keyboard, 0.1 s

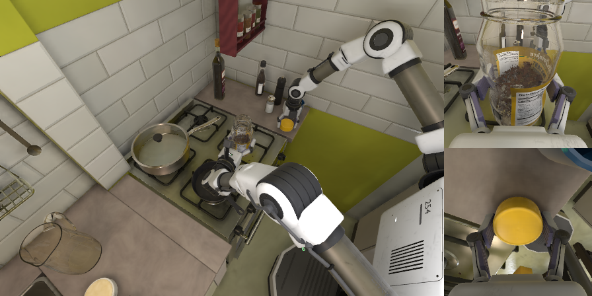R 307 750 710, 0 100 0, 100 0 -8, 65. L 65 598 503, 47 2 88, 88 0 -47, 76. Camera 773, -2 80 61, 100 2 0

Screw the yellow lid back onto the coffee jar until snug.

R> a2 r20 s3 q1 x9 L> x10
